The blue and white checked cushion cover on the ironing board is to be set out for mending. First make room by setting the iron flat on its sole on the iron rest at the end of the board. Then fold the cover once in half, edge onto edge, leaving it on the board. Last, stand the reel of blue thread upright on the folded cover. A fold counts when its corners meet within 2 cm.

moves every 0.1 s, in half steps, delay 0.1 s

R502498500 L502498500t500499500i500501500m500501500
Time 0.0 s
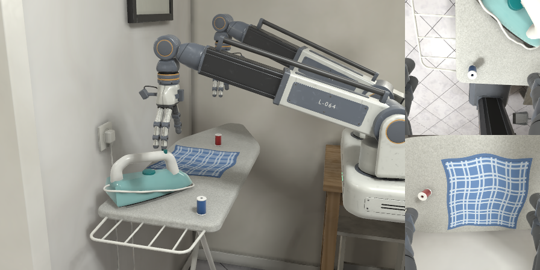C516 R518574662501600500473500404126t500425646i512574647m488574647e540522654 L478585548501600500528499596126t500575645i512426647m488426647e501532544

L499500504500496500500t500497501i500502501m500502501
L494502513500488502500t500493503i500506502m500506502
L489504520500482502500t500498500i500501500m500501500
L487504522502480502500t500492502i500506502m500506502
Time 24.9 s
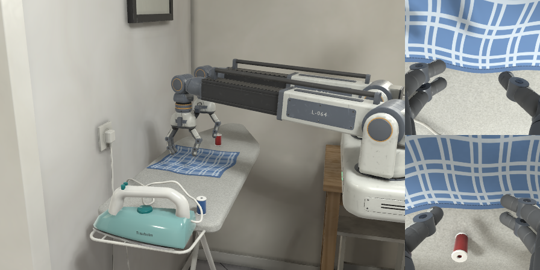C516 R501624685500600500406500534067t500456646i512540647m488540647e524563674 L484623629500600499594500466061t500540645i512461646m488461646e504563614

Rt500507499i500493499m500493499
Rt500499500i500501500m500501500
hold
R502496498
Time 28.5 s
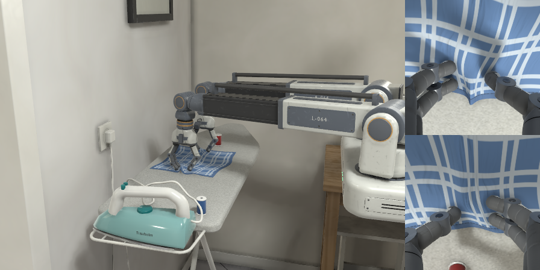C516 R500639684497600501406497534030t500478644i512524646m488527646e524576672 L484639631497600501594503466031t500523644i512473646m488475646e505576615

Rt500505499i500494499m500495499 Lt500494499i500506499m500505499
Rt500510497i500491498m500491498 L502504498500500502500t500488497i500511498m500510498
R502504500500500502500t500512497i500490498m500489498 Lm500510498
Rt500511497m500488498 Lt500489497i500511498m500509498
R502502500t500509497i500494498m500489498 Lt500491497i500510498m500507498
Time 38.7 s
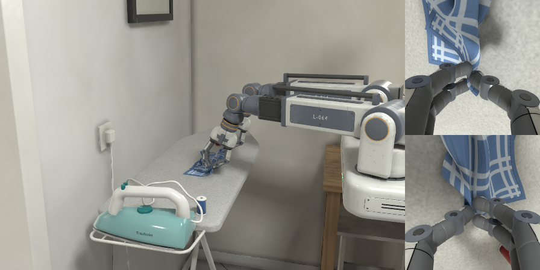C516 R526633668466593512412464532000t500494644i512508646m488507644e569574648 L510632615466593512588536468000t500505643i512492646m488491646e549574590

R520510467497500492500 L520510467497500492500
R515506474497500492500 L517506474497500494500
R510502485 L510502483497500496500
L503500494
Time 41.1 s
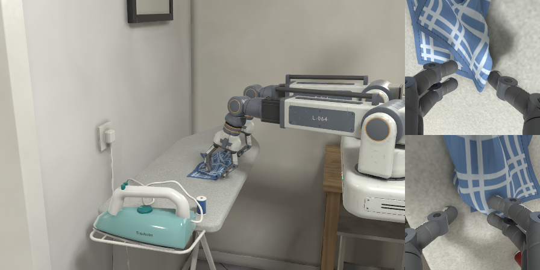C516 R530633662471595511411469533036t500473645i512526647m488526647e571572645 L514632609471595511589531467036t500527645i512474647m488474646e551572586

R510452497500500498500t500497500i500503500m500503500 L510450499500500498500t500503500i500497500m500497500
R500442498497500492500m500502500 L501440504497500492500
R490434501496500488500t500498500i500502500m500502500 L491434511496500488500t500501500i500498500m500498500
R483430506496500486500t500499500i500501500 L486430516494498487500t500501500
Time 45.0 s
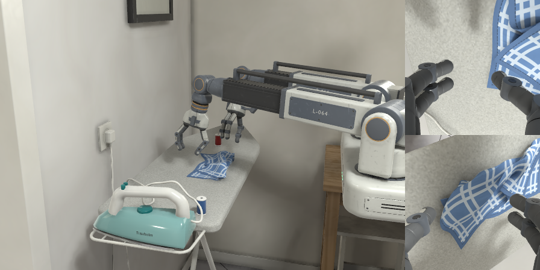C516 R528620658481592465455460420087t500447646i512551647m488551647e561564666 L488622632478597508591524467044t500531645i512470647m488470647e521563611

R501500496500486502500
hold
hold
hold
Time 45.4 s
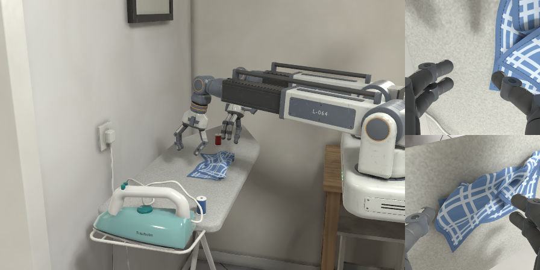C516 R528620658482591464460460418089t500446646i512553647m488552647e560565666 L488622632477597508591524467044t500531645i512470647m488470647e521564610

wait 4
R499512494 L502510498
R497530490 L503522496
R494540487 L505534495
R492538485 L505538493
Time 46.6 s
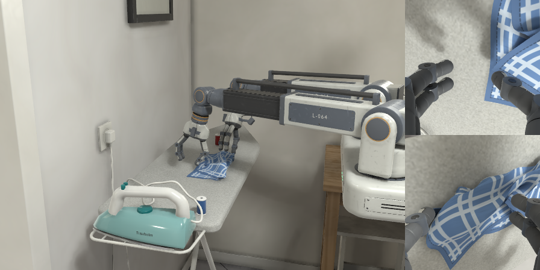C516 R525631654482591464460460418089t500446646i512553647m488552647e557574663 L489633631477597508591524467044t500531645i512470647m488470647e522573609

R493514493 L502514498
R497512494 L502512498
R500506498 L502506500
hold
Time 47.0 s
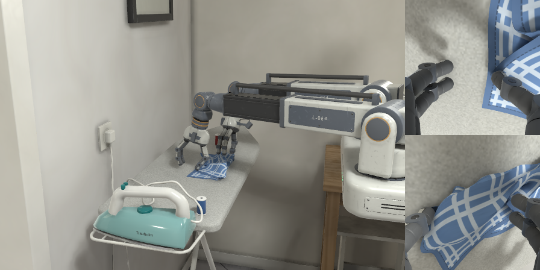C516 R523634654482592464460460418089t500446645i512553647m488552647e556576663 L489636631477597508591524467044t500531645i512470647m488470647e522576609

R500502498498500500500
Rt500499500
R502502500
R503502510 L500500498
R507502521t500498501
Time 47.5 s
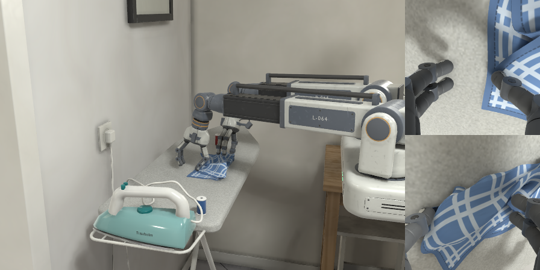C516 R523634654483592464460460418088t500447645i512553647m488552647e556576663 L489636631477597508591524467044t500531645i512470647m488470647e522576609

R506500527
R504500530t500495500 L500500500
R494500529t500493500 Lt500501501
R486500528t500493499
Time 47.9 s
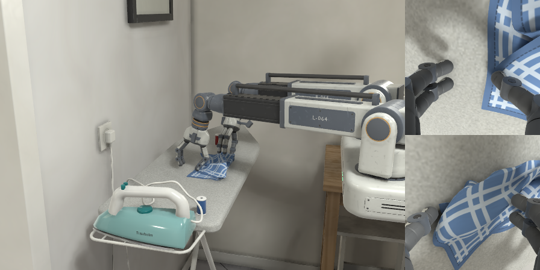C516 R524634659482591464460460418086t500450646i512553647m488552647e555576669 L489636631477597508591524467044t500531645i512470647m488470647e522576609

R479502525t500492499
R477502521
R474502520t500493499 Lt500502500
R472502518
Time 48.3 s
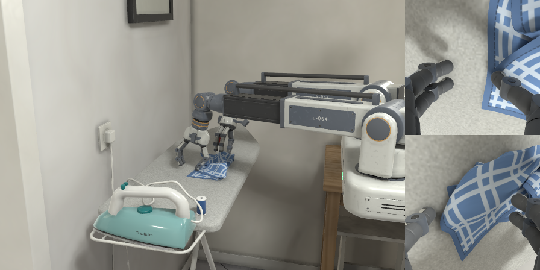C516 R520634663483592464460460418089t500447646i512553647m488552647e552576672 L489636631477597508591524467044t500531646i512470647m488470647e522576609

R472502516
R472502516
R472502514
R470502514t500497500
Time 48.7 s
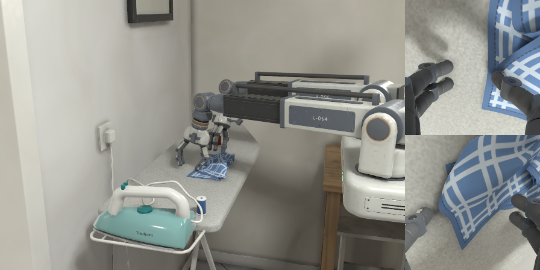C516 R514634667483592464459460418091t500444645i512553647m488552647e546576675 L489636631477597508591524467044t500531645i512470647m488470647e522576609

R469502512
R469502510t500498501
R469502510t500499501
R469502510
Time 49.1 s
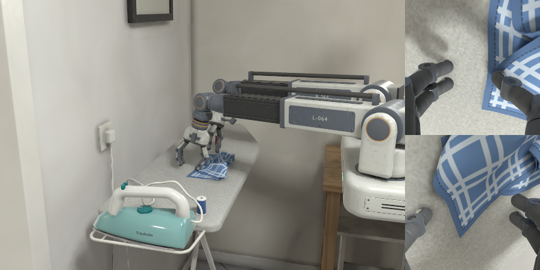C516 R508634669483592464459460418092t500443645i512553647m488552647e540576678 L489636631477597508591524467044t500531645i512470647m488470647e522576609

R469502508t500499500
R473502508t500499500
R484502504t500500499
R494502501t500501500
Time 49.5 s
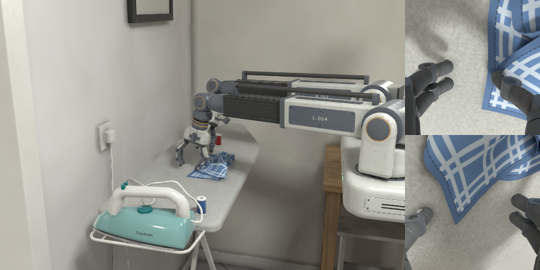C516 R502634672483592464459460418091t500444646i512553647m488552647e534576681 L489636631477597508591524467044t500531645i512470647m488470647e522576609

hold
hold
R500484498
R497466494
R489462481t500501500 Lt500502501
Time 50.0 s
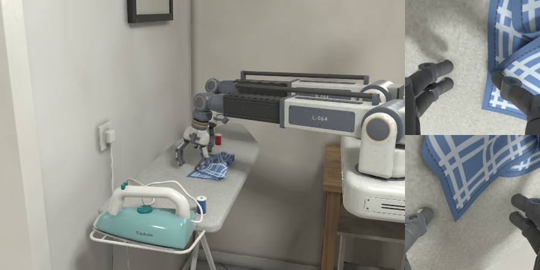C516 R501632672483592464460460418090t500445645i512553647m488552647e533573680 L489636631477597508591524467044t500531645i512470647m488470647e522576609

R479472466
R475488463
R480502468
R489516481 L502502498
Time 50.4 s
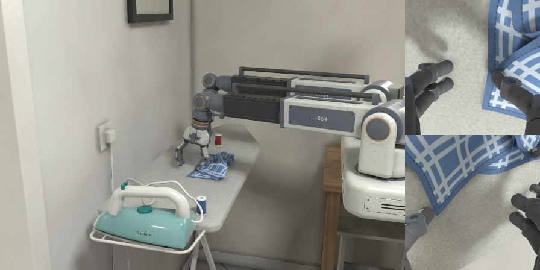C516 R497628665482591464460460418090t500446645i512553647m488552647e530571675 L489636631477597508591524467044t500531646i512470647m488470647e522576609

R497522492
R500522498
R502520498 Lt500503500
R502512498
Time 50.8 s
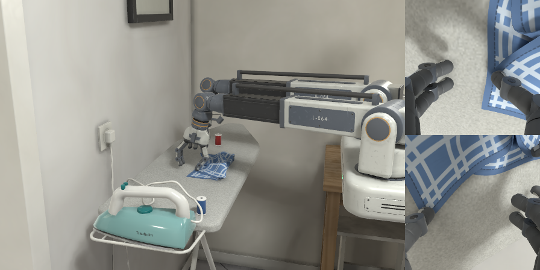C516 R496632664482591463460459418090t500446645i512553647m488553647e529574674 L489636631477597508591524467044t500531646i512470647m488470647e522576609

R500504500
R490500501
R480498503
R474498503
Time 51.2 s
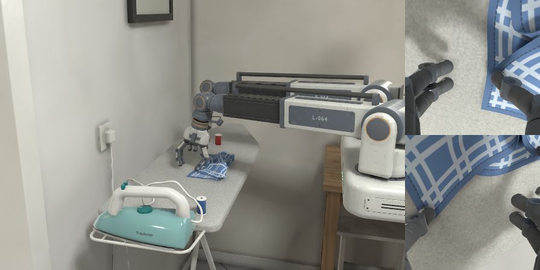C516 R495634664483591464460460418089t500447645i512553647m488553647e527576675 L489637631477597509591524467044t500531645i512470647m488470647e522576609

R474498503t500499500 L502500500
R474498505
R473498506 Lt500504501
R473498506
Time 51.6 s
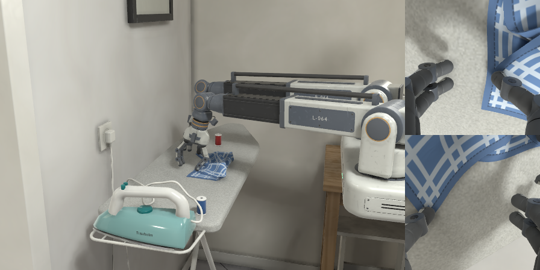C516 R489634665483591464460460418089t500446645i512553647m488553647e521576676 L489637631477597508591524467044t500531645i512470647m488470647e522576609

R474498503t500499500
R476498503
R480496503
R492482501
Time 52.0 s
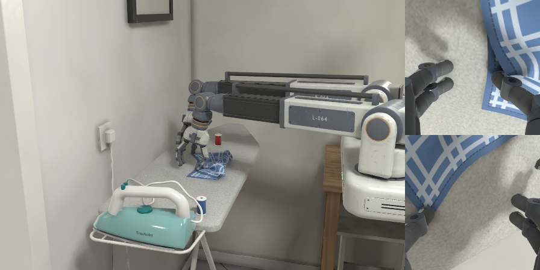C516 R484634666483591464460460418089t500446645i512553647m488553647e516576677 L489636631477597508591524467044t500531645i512470647m488470647e522576609

R504464497
R512446496
R519438493
R539444489
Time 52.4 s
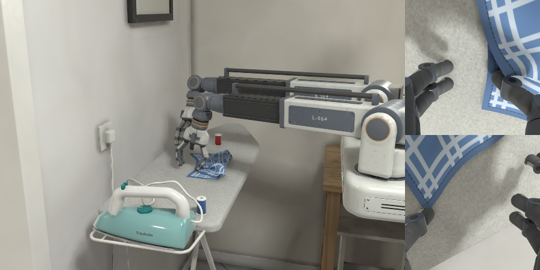C516 R484626666482591464460459418090t500446645i512553647m488553647e518568677 L489636631477597508591524467044t500531645i512470647m488470647e522576609

R560456484
R582474481
R596488479
R602494476
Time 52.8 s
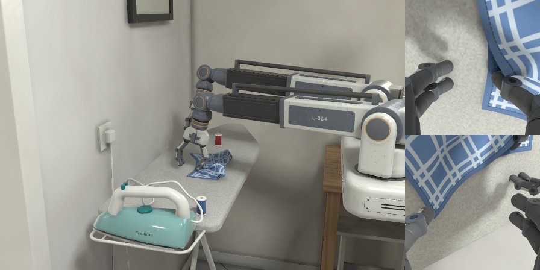C516 R498619663482591464460459418090t500446645i512553647m488553647e534563673 L489636631477597508591524467044t500531645i512470647m488470647e522576609

R602496476
R594496477 Lt500504501
R582496481
R561498486
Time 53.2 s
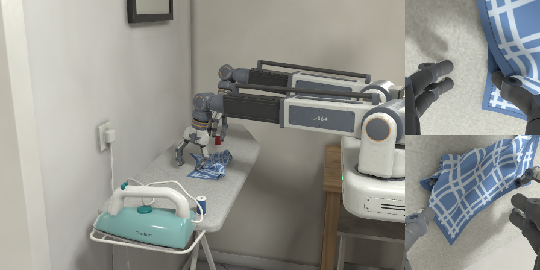C516 R518618659482591463460459418090t500446645i512553647m488553647e553563667 L489636631477597508591524467045t500531645i512470647m488470647e522576609

R539498491
R519498493
hold
hold
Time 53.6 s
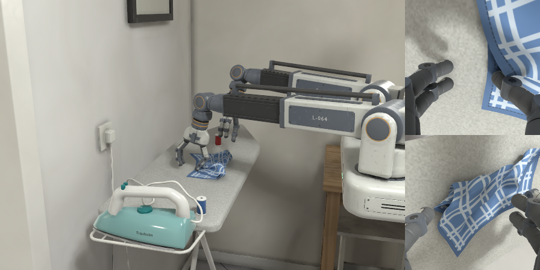C516 R525618657482591463460459418090t500446645i512553647m488553647e558563666 L489636631477597508591524467045t500531645i512470647m488470647e522576609

hold
R494508497
R487518494
R483524490
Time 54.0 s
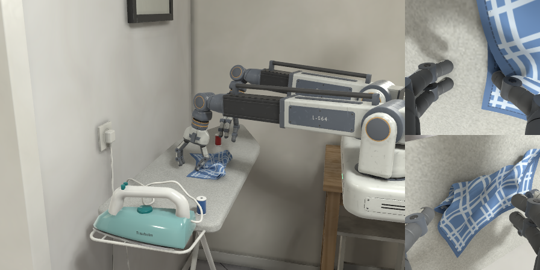C516 R525619657482591463460459418090t500446645i512553647m488553647e557564666 L489636631477597508591524467045t500532646i512470647m488470647e522576609

R483524490 Lt500503501
R485524492
R487522494
R491520493
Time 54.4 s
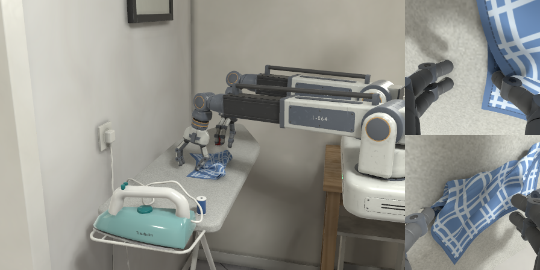C516 R521625655482591463460459418090t500446645i512553647m488553647e553569665 L489636631477597508591524467045t500531646i512470647m488470647e522576609

R495518493
R497518494
R497516494
R497516496
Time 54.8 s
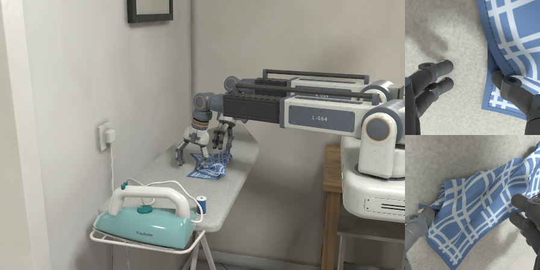C516 R519629654482591463460459418090t500446645i512553647m488553647e552572664 L489636631477597508591524467045t500531646i512470647m488470647e522576609

R498516498
R500514498
R499512496
R502506498
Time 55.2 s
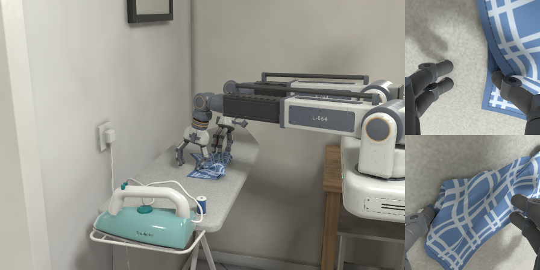C516 R519633654482591463460459418090t500446645i512553647m488553647e551575663 L489636631477597508591524467045t500531646i512470647m488470647e522576609

hold
R500502498
R500502498
R500502500
R503502508
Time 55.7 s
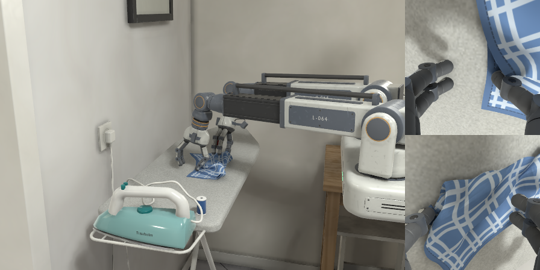C516 R519634654483592464460460418089t500446645i512553647m488553647e551576663 L489636631477597508591524467044t500531646i512470647m488470647e522576609

R504502516 Lt500504500
R505502522
R505500524
R499500524t500495500
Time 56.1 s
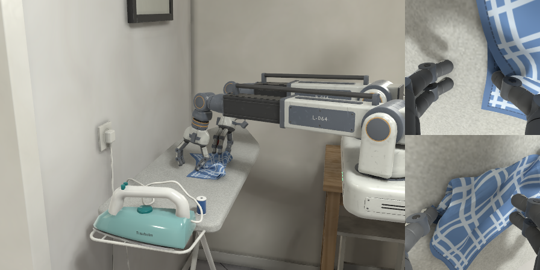C516 R519634656482592464460460418086t500450646i512553647m488553647e552576666 L489636631477597508591524467045t500531645i512470647m488470647e522576609

R493500523t500494500
R485500522t500493500
R479500521t500493500 Lt500503501
R476502519t500492500
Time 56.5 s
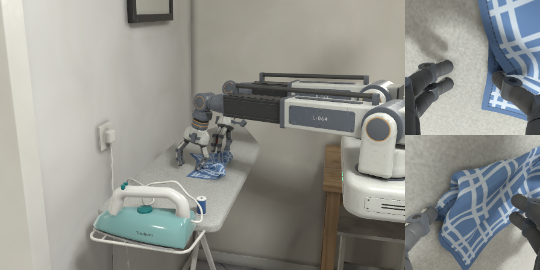C516 R518634661483591464460460418086t500449646i512553647m488553647e550576670 L489636631477597509591524467045t500532645i512470647m488470647e522576609

R478502517
R485502510
Rt500493499
Rt500493499
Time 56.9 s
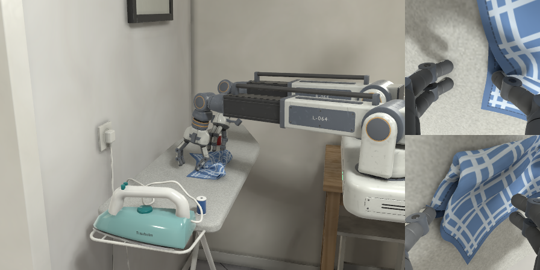C516 R514634664483592464459460418088t500447646i512553647m488553647e546576673 L489636631477597509591524467045t500531645i512470647m488470647e522576609

Rt500493499
R496502503t500493499
R487502508
R478504513
R474504518
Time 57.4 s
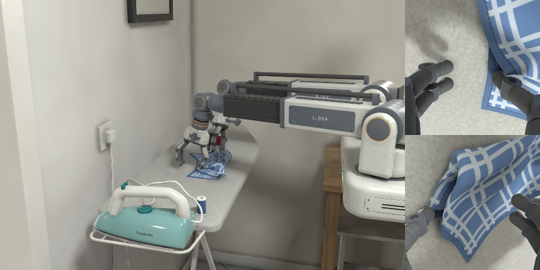C516 R513633664483592464459460418090t500445645i512553647m488553647e545576673 L489636631477597509591524467045t500531645i512470647m488470647e522576609

R472504518
R470504516
R468504514
R467502512t500497500
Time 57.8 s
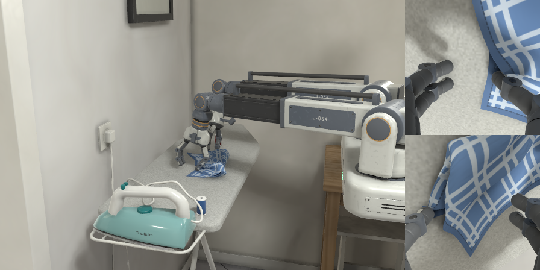C516 R507634668483592464459460418092t500444645i512553647m488553647e539576676 L489636631477597509591524467045t500532645i512470647m488470647e522576609

R467502512t500498500
R467502510
R469504506t500500501
R470502504
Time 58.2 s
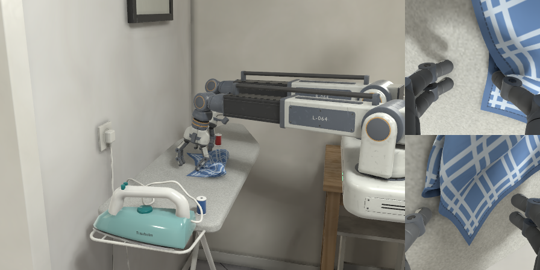C516 R500634670483592464459460418093t500443645i512553647m488553647e531576680 L489636631477597509591524467045t500532646i512470647m488470647e522576609

R472502504t500501501
R480504503t500501500
Rt500501500
hold
